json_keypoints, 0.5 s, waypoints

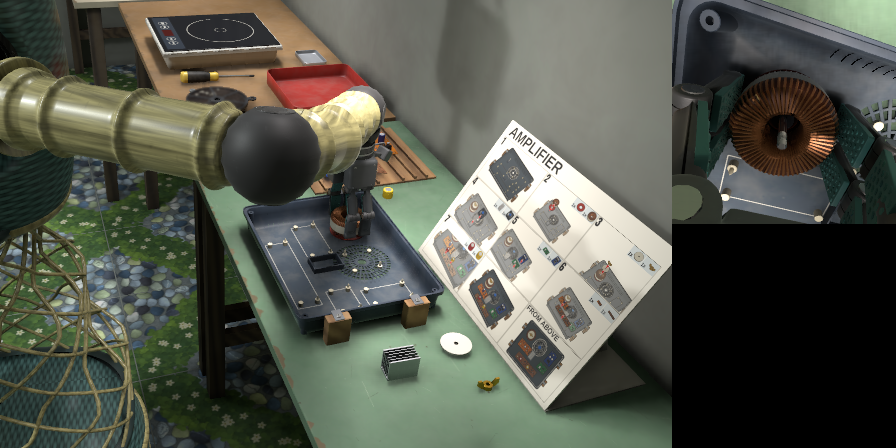R 701 -131 34, -1 1 -100, 17 -99 -1, 69. Base. Camera 365 -1292 822, 22 80 -55, 98 -21 8
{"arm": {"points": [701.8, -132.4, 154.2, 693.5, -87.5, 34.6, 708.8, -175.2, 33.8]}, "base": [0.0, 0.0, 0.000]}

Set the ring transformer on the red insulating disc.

{"arm": {"points": [701.5, -132.2, 150.2, 693.9, -89.6, 30.6, 708.3, -172.6, 29.8]}, "base": [0.1, 0.0, 0.000]}
